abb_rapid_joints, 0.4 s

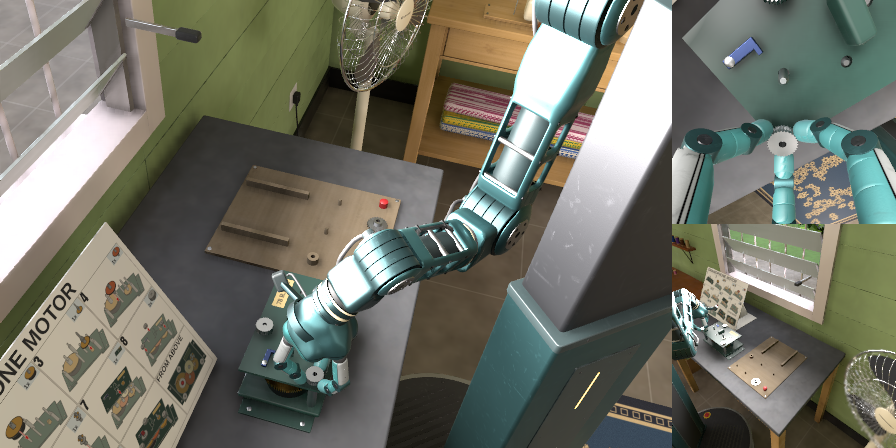R joints -110 4 112 -21 -80 -149, -10 377 95, -1 0 -100, -23 -97 0, 22, tips 0 -20 153, 16 9 152, -16 9 152. Torso joints 739. Base. Camera -456 617 892, 63 -34 -70, -40 -91 9
MoveAbsJ [-110.1,3.6,112.0,-21.2,-80.3,-149.5], vmax, fine, tool0;
g_MoveTo 21.5;
Set_thumb [0.0,-20.0,152.6];
Set_index [15.9,9.2,152.2];
Set_middle [-16.3,9.4,152.1];
Set_torso [739.3];
Set_base [0.0,0.0,0.0];

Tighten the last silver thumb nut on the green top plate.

MoveAbsJ [-115.0,12.2,100.8,-42.2,-105.9,-105.6], vmax, fine, tool0;
g_MoveTo 4.4;
Set_thumb [0.0,-8.5,146.7];
Set_index [2.8,1.6,144.6];
Set_middle [-3.6,1.8,144.5];
Set_base [0.2,-0.1,0.0];
